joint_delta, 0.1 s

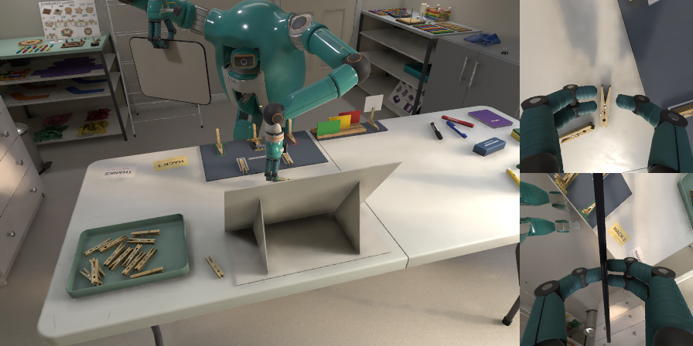R joints 129 57 -74 92 -63 104 -117, 458 -106 1154, 0 0 -100, 100 7 0, 1, tips 0 -11 129, 12 7 130, -12 7 131. L joints 73 70 -71 100 -101 71 -119, 475 291 757, 1 0 -100, -98 -22 -1, 24, tips 0 21 130, 12 -20 130, -12 -20 130. Torso joints 440. Base. Camera 1378 694 1451, -73 -37 -57, -43 90 -3

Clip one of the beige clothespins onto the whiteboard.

R500500500500500500500499t500517489i500487491m500483487 L497496498499496497503501t500500499i500500500m500500500 B500500500
